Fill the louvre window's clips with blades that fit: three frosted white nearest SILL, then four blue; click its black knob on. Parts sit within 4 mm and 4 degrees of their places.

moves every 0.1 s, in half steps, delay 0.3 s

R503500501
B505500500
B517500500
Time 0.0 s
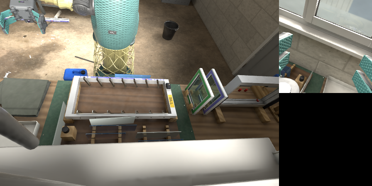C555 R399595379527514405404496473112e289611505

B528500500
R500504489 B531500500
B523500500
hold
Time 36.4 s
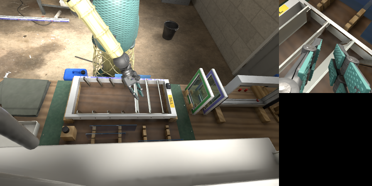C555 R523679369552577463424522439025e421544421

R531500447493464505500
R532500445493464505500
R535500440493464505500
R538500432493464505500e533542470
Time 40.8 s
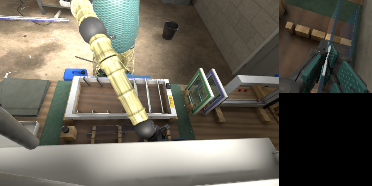C555 R558688308557582504507500400005e461595399

R475440529504516500500
R458468542506526500500e458410531
R448486550509534501500
R442496556509536501500
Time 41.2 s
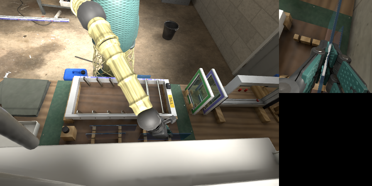C555 R556668310557582502502501400005e458579405

R443496558509536501500
R442498556509536501500
R441498557511536500500
R441498557510536498500
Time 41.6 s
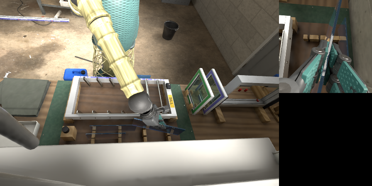C555 R545665321557582491476506403005e449559414

R442496556507536497500
R442496556507536497500
R441496557510536498500
R441498559509536496500
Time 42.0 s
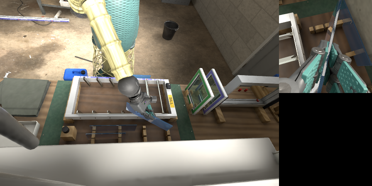C555 R532665334554582481450513414005e443545424

R441498559507536497500
R441498557507536495500
R441498559507536495500
R439500560509536495500
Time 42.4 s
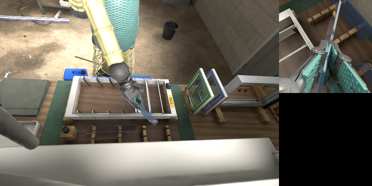C555 R519665346550582470428519433005e437534435

R439498560508536493500
R441498559506538493500
R439500560504536494500
R444500560504534494500
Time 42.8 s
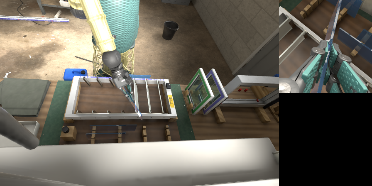C555 R505665359543581461414526457005e427527443

R447504557503534492500e440492510
R465516543504526494500e453506490
R485526527503516497500e468520472
R501530513e483522468
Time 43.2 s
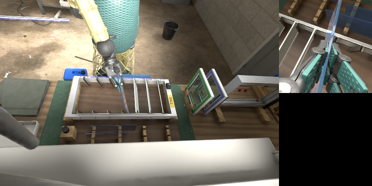C555 R492665373536580452407531483005e413524447

R506522504e494520472
R505510502e499510485
Re499504496
hold
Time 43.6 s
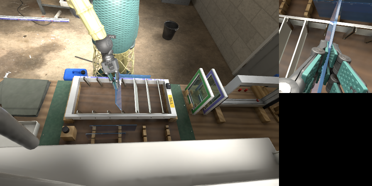C555 R489671378532580450406533493005e408528440

hold
R504504499499502498500
R506510498
R506516500
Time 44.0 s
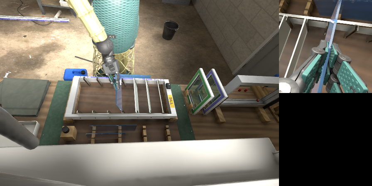C555 R489672378532580450406533493005e408528440

R506516500
R507514497
R507514495
R507516497e506514483
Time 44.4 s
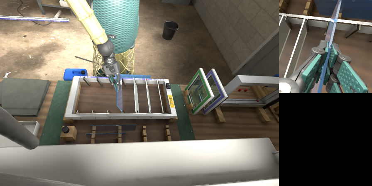C555 R491675378532580449406534494005e407532435

R508518499e505520479
R511530502496502500500
R516542507493504498500e474566433
R518552508493504498500e469582420
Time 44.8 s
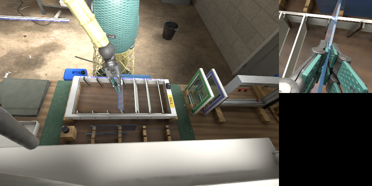C555 R492679377532580450406534494005e408535431

R519554505495502498500e472588423
R519548505e474584433
R515540505e488562453
R510528503
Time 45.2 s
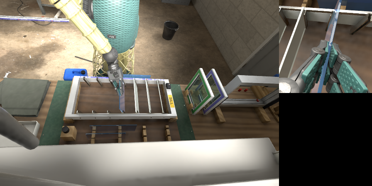C555 R496690379531577444406534494005e404551415

R508516503
R503506503
hold
hold
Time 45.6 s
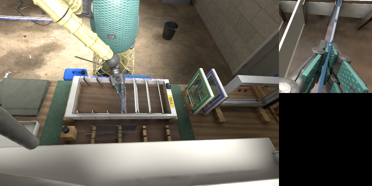C555 R498696379532577444406534494005e403560408

R503504501500500500516
hold
hold
hold
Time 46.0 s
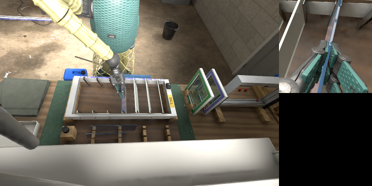C555 R498696379532577444406534494005e403560408

R498492501
R492480501
R487460499
R483438494500498500500e479440551
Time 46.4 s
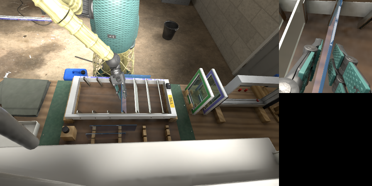C555 R499696379532577444406534494022e403560408

R493434481501490502500
R515450466501480502500
R534472450501474502503
R547486439501468502503
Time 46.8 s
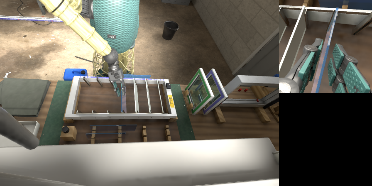C555 R496685377533577445406534491022e399550417

R555490436500464500503
R555490436497464499500
R554492434496464500500
R555494436493464498500
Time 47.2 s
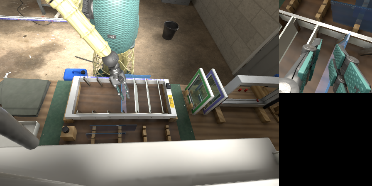C555 R506681365544577455411533469025e405546419

R554496439490464497500
R551496438490466495500
R549496438487466494500
R551498442485466495500
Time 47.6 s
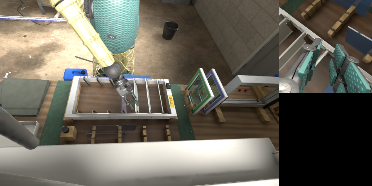C555 R518679351556575465423532445025e414550416

R549500443483468496500
R547500443481470495500
R545502444479470495500
R544502447477472496500e492570458
